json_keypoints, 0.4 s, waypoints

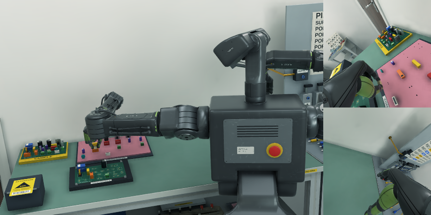R 460 -38 1053, 0 0 -100, 97 -26 0, 96, tips 15 -12 123, 21 106 124, 4 106 125, -13 107 122, -28 104 102. L 353 664 890, -1 -1 -100, 32 -95 1, 1, tips 15 -34 124, 16 -58 126, 6 -44 72, -10 -40 64, -22 -39 58. Base. Camera -1204 83 1559, 94 17 -30, 15 -99 -7
{"right": {"points": [459.8, -38.1, 1173.1, 403.7, -23.5, 1053.2, 515.8, -53.3, 1053.1], "thumb": [15.0, -12.0, 123.1], "index": [21.1, 105.6, 124.2], "middle": [4.0, 106.3, 125.3], "ring": [-12.5, 106.7, 121.6], "little": [-28.1, 104.4, 102.2]}, "left": {"points": [353.9, 665.5, 1010.2, 356.8, 654.0, 890.3, 349.8, 674.3, 890.1], "thumb": [14.9, -34.4, 124.4], "index": [15.7, -58.1, 126.2], "middle": [6.0, -43.7, 72.5], "ring": [-9.9, -40.1, 63.8], "little": [-21.6, -39.3, 57.7]}, "base": [0.0, 0.0, 0.000]}

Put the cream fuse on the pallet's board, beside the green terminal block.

{"right": {"points": [458.9, -38.4, 1173.5, 402.7, -23.6, 1053.5, 514.8, -53.5, 1053.5]}, "left": {"points": [218.4, 589.6, 1015.5, 220.9, 579.0, 895.5, 214.1, 597.8, 895.4], "thumb": [15.1, -37.9, 123.5], "index": [16.7, -54.5, 125.5], "middle": [6.0, -43.6, 72.3], "ring": [-9.9, -40.2, 63.7], "little": [-21.4, -39.3, 57.6]}, "base": [0.0, 0.1, 0.000]}
